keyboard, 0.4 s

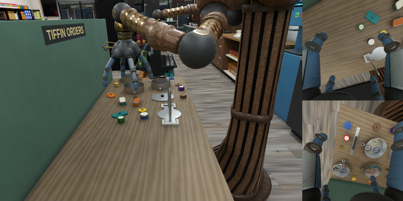R 52 262 1772, 0 100 0, -53 0 -85, 195, tips 0 -110 179, 144 0 160, 0 109 179, -144 0 160. L -117 259 911, 0 100 0, -36 0 93, 195, tips 0 110 179, 110 0 179, 0 -110 179, -110 0 179. Base. Camera 537, -2 38 93, 100 5 0

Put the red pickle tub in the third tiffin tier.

R> d3 f14 w5 k1 e5 x12 thumb 0 10 0 middle 0 -10 0
